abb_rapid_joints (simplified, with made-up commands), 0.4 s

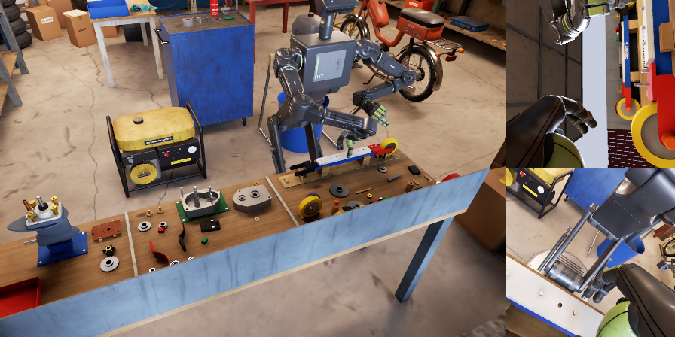R joints 76 15 -90 71 110 -101 -120, 415 -58 103, 1 0 -100, -100 4 -1, 51, tips 15 14 124, 24 78 126, 6 80 125, -10 40 63, -21 39 57. L joints 28 60 -97 140 -69 -89 46, 350 215 159, 81 47 -34, -58 66 -48, 53, tips 15 -13 124, 24 -81 126, 7 -81 125, -10 -40 66, -21 -39 60. Torso joints 442. Base. Camera 1489 -961 1089, -71 29 -64, 37 93 1
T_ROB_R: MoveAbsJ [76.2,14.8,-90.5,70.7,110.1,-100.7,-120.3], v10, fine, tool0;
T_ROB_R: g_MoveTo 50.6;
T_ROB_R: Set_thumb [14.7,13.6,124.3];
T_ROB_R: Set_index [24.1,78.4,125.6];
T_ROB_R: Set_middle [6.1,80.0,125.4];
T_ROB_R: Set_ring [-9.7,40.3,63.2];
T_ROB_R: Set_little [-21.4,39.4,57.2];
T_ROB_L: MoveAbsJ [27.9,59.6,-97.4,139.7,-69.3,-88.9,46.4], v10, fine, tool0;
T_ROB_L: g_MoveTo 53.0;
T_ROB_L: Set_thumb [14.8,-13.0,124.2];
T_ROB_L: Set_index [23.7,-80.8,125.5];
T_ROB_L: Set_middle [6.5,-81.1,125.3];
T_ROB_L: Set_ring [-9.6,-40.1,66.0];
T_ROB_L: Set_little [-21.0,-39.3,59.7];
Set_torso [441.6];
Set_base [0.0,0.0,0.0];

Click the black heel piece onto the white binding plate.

T_ROB_R: MoveAbsJ [76.5,27.8,-86.3,73.4,115.6,-90.6,-101.4], v200, fine, tool0;
T_ROB_R: g_MoveTo 22.2;
T_ROB_R: Set_thumb [15.5,26.9,122.6];
T_ROB_R: Set_index [23.2,69.2,124.7];
T_ROB_R: Set_middle [6.1,71.1,124.4];
T_ROB_R: Set_ring [-9.8,40.0,65.5];
T_ROB_R: Set_little [-21.1,39.2,59.1];
T_ROB_L: MoveAbsJ [29.9,44.2,-78.0,137.0,-42.6,-105.3,38.3], v200, fine, tool0;
T_ROB_L: g_MoveTo 52.9;
T_ROB_L: Set_thumb [14.9,-13.4,124.2];
T_ROB_L: Set_index [24.2,-81.3,125.5];
T_ROB_L: Set_ring [-9.7,-39.9,65.5];
T_ROB_L: Set_little [-20.8,-39.3,59.9];
Set_base [0.1,0.0,0.0];
